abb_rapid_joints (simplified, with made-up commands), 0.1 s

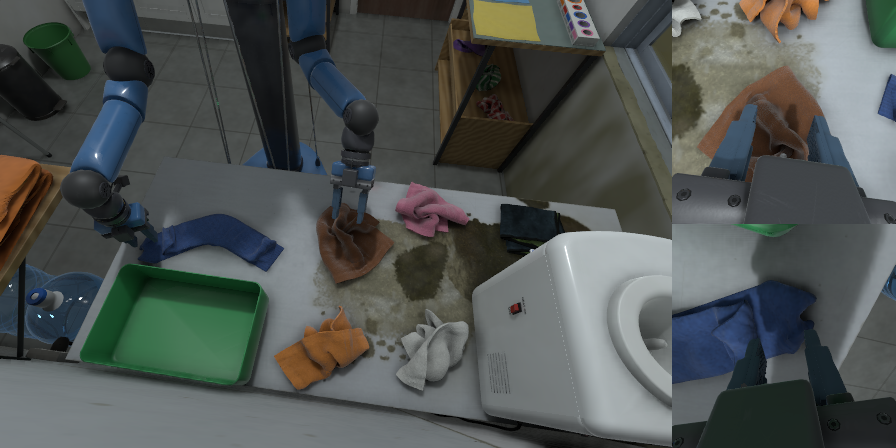R joints -8 21 71 -2 -92 -18, 564 -155 803, 1 -3 -100, 44 -90 3, 38. L joints 32 -14 116 25 -64 -46, 463 358 888, 71 0 -71, -12 -98 -12, 50. Torso joints 712. Base. Camera 824 367 1540, -45 -5 -89, -14 99 2
T_ROB_R: MoveAbsJ [-8.0,21.4,70.8,-1.9,-91.7,-18.4], v10, fine, tool0;
T_ROB_R: g_MoveTo 38.1;
T_ROB_L: MoveAbsJ [32.4,-14.0,116.3,25.0,-64.4,-45.6], v10, fine, tool0;
T_ROB_L: g_MoveTo 49.6;
Set_torso [711.7];
Set_base [0.0,0.0,0.0];

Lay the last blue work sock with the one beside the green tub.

T_ROB_R: MoveAbsJ [-5.4,23.8,64.4,0.5,-88.5,-21.2], v300, fine, tool0;
Set_base [-0.1,0.2,0.0];
